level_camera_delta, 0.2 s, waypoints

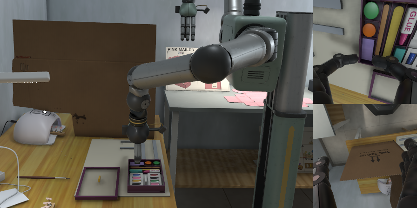R 143 132 1673, 0 100 0, -2 0 -100, 126, tips 0 -75 145, 23 74 147, 0 74 147, -23 74 147. L -50 519 1173, -1 97 26, 6 26 -96, 21, tips 0 21 129, 23 -101 130, 0 -18 130, -23 -100 131. Base. Camera 565, 1 27 96, 100 -3 0

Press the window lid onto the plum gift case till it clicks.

R500500500 L499500500500500500501t500500500i500500500m500500500r500498498 B500500500
